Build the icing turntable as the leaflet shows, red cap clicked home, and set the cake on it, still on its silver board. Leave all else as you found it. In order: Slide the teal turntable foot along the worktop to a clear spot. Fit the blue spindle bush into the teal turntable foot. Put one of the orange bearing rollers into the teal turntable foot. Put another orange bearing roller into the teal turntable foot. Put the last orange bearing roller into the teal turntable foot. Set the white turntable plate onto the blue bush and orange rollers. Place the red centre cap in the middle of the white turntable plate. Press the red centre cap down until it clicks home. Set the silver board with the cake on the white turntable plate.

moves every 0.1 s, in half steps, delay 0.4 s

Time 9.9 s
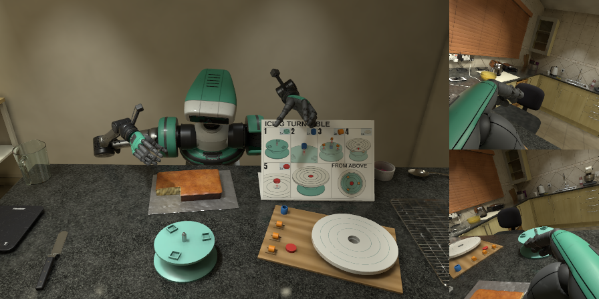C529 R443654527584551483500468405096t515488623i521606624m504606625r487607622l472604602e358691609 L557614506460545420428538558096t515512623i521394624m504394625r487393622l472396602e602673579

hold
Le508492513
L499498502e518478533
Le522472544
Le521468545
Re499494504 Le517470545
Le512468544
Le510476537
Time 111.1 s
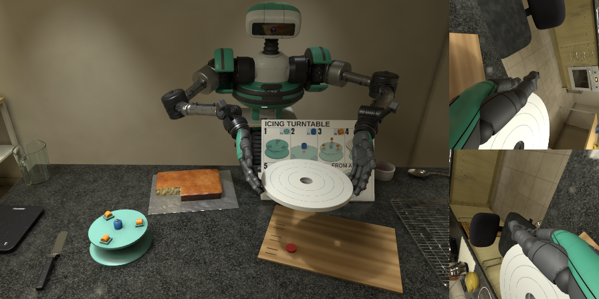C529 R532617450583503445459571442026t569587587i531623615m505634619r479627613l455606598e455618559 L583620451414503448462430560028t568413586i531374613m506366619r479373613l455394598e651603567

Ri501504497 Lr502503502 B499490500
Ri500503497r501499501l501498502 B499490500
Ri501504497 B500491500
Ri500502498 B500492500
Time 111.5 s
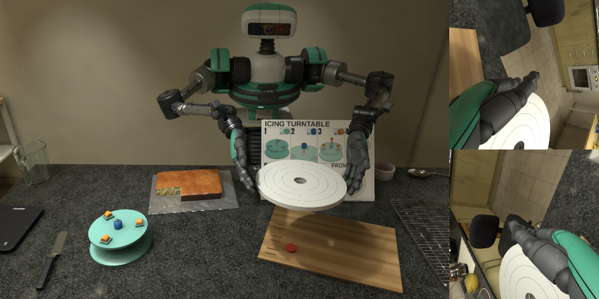C529 R527617450583503445459571442026t569587587i531623616m505634619r479627613l455607598e451618559 L578620451414503448462430560028t568413586i531374613m506366619r479374614l455394598e647603567

Ri501504497r500499501 B500494500
Ri500503497 Lr501502501 B500496500
Ll500499500 B500498500
Ri500502498
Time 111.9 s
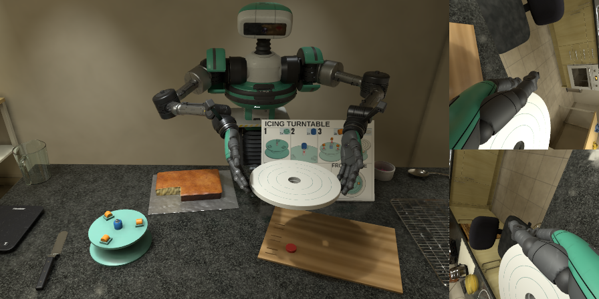C529 R524617450583503445459571442026t569587587i531623615m505634619r480626613l455607598e447618559 L575620451414503448462430560028t568413586i531374613m506366619r480374614l455394598e643603567

Ri501504497 Lr500503502 B500499500
Ri501503497l502498501 Ll500501500 B500497500
Ri501504496r500499500 B499495500
Ri500503498 Ll501501500 B499494500
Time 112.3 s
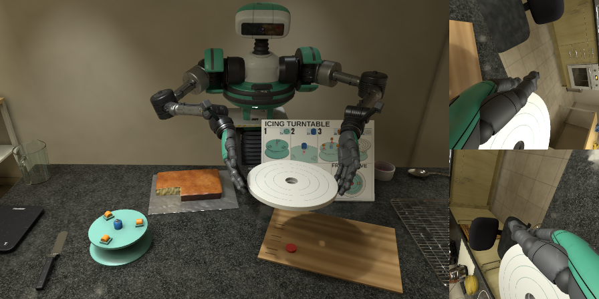C529 R523617450583503445459571442025t569587587i531622616m505634619r480626614l455607598e446618559 L574620451414503448462430560028t568413586i531374613m506366619r480373613l455392598e642603567

Ri500504497l501498501 B500493500
Ri500502497 Ll501501501 B500492500
Ri501502497 B499491500
Ri501503497 Ll500501501 B499490500
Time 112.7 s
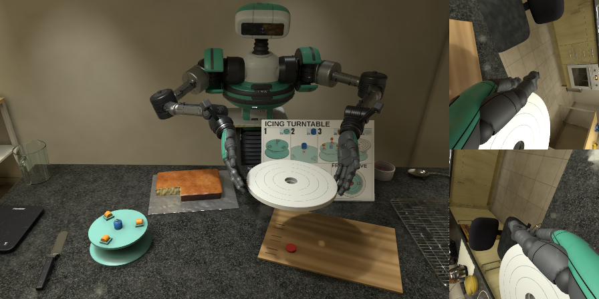C529 R521617450583503445459571442026t569587587i531623615m505634619r480626614l456606598e444618559 L573621451414503448462430560028t568413586i531374613m506366619r479373613l455393598e640603567

Ri500503497 B500489500
Ri500504497l500499501 Lr502503502 B500489500
Ri500503497r499500500 B499489500
Ri501504497 B499489500
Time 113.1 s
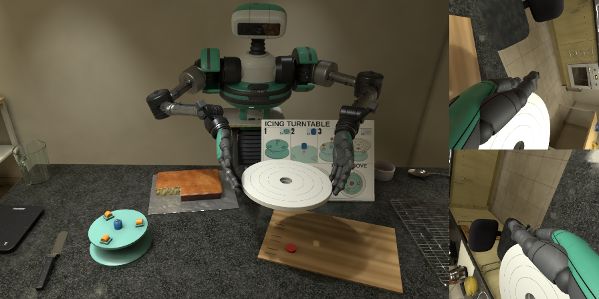C529 R518617450583503445459571442026t569587587i531623616m505634619r480626613l456606598e441618559 L569621451414503448462430560028t568413586i531374613m506366619r479374613l455393598e637603567

Ri501503497 B499490500
Ri501504497 B500491500
Ri500502498r500499501 B500492500
Ri500504497 B500493500
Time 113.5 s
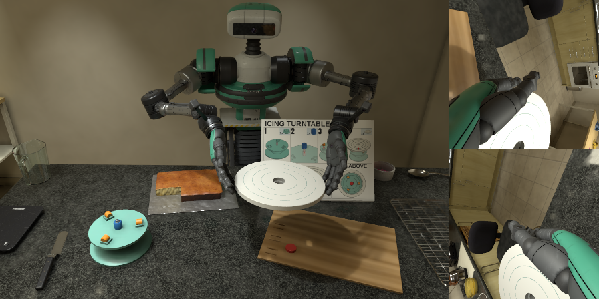C529 R513617450583503445459571442026t569587587i531623615m505634619r479627613l455607598e436618559 L564621451414503448462430560028t568413586i531373613m506366619r480374613l455394598e632603567

Ri500503497r501499501 B499495500
B500497500
Ri501503497l502497502 Lr501502502 B500498500
Ri501504497
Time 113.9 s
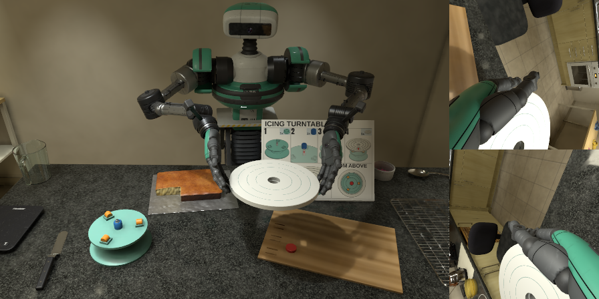C529 R510617450583503445459571442026t569587587i531623616m505634619r479627613l455607598e433618559 L561620451414503448462430560028t568413586i531373613m506366619r480374613l455394598e629603567

Ri500503497 B500498500
Ri500504497 B500497500
Ri500502498l501498501 Li500498498r501504502 B500495500
Ri501504497 Ll500500499 B499494500
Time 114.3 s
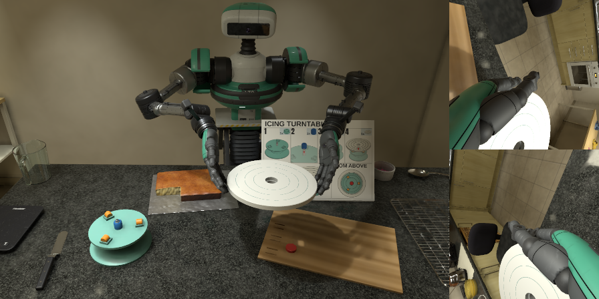C529 R509617451583503445459571442026t569587587i531623615m505634619r480627613l455607598e432618559 L560620451414503448462430560028t568413586i531373613m506366619r480373613l455394598e628603567

Ri501503497 B499492500
Ri501504497 Ll500499500 B499491500
Ri500502498l500498501 Li501497497r500503502 B500490500
Ri500503497 B500489500
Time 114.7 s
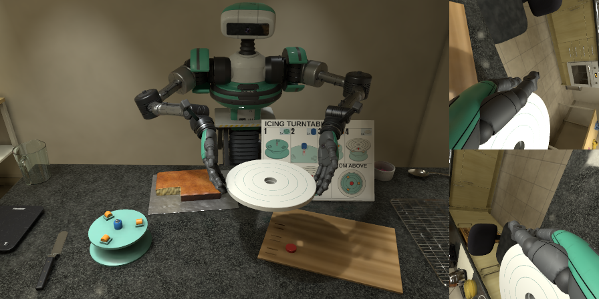C529 R507617450583503445459571442026t569587587i531623616m505634619r480626614l456606598e430618559 L558620451414503448462430560027t568413586i531374613m506366619r480374614l455394598e626603567

Ri500503497 B500489500
Lr501503502l500501501 B499489500
Ri501503497 Li500497497 B499490500
Ri501504496r500500499 Ll500502501 B499490500
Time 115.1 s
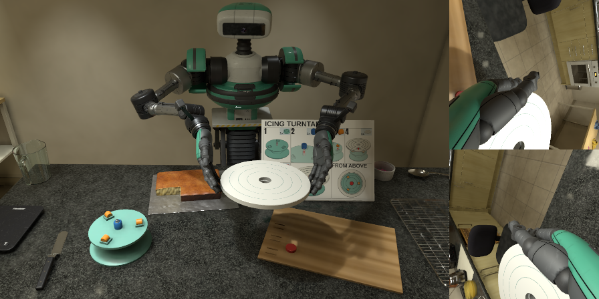C529 R503617450583503445459571442026t569587587i531623616m505634619r480626614l455606598e426618559 L554620451414503448462430560027t568413586i531375614m506366619r479374613l455392598e622603567

Rl501499502 B500490500
Ri500503497 Ll501502500 B500491500
B500493500
Ri500504497r500500501l501498501 B499494500
